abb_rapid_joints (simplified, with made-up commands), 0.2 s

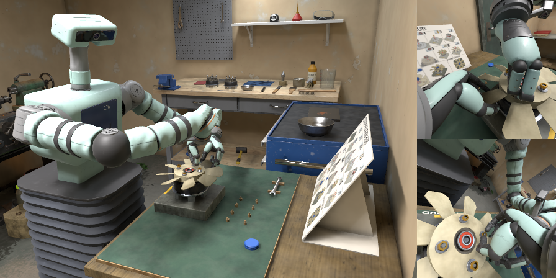R joints 88 32 -68 84 144 -89 -39, 433 37 138, 1 0 -100, -64 77 -1, 5, tips 15 27 90, 15 52 92, 6 37 59. L joints 38 42 -23 115 92 -78 63, 463 75 120, -26 -59 -76, -92 40 0, 20, tips 13 -16 105, 12 -61 106, 5 -36 62. Torso joints 245. Base. Camera 885 -912 583, -37 87 -32, 93 37 -4
T_ROB_R: MoveAbsJ [88.2,32.3,-68.2,83.5,144.5,-89.4,-38.6], v10, fine, tool0;
T_ROB_R: g_MoveTo 5.0;
T_ROB_R: Set_thumb [14.7,26.9,89.9];
T_ROB_R: Set_index [15.3,52.2,91.6];
T_ROB_R: Set_middle [5.7,36.7,59.4];
T_ROB_L: MoveAbsJ [38.3,41.9,-22.7,114.7,91.9,-78.1,62.7], v10, fine, tool0;
T_ROB_L: g_MoveTo 20.2;
T_ROB_L: Set_thumb [12.9,-16.1,104.8];
T_ROB_L: Set_index [12.4,-61.4,105.8];
T_ROB_L: Set_middle [5.4,-36.4,61.6];
Set_torso [245.5];
Set_base [0.0,0.0,0.0];

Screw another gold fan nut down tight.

T_ROB_R: MoveAbsJ [88.3,32.2,-68.3,83.5,144.4,-89.3,-38.4], v10, fine, tool0;
T_ROB_R: g_MoveTo 1.2;
T_ROB_R: Set_thumb [14.7,29.9,90.4];
T_ROB_R: Set_index [15.3,48.2,91.6];
T_ROB_R: Set_middle [4.7,36.8,61.9];
T_ROB_L: MoveAbsJ [38.3,41.9,-22.7,114.6,92.1,-78.1,62.6], v10, fine, tool0;
T_ROB_L: g_MoveTo 17.4;
T_ROB_L: Set_thumb [12.8,-17.5,104.7];
T_ROB_L: Set_index [12.8,-58.0,104.8];
T_ROB_L: Set_middle [5.3,-36.5,61.1];
